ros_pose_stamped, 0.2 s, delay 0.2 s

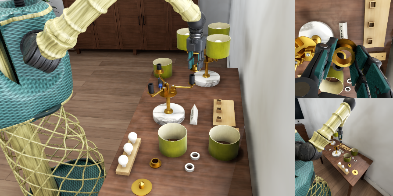R 762 -325 311, 0 -1 -100, 52 -86 0, 35. Base. Camera 0 -1370 937, 35 77 -53, 89 -46 -7
pose: {position: {x: 0.7620, y: -0.3254, z: 0.3107}, orientation: {x: 0.964, y: 0.267, z: -0.002, w: 0.003}}
gripper: {position: 0.0354}
base: {forward: 0.0000, left: 0.0000, turn_left: 0.000}

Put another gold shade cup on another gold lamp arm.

pose: {position: {x: 0.7300, y: -0.3434, z: 0.3051}, orientation: {x: 0.964, y: 0.267, z: -0.002, w: 0.003}}
gripper: {position: 0.0255}
base: {forward: 0.0001, left: 0.0000, turn_left: 0.000}
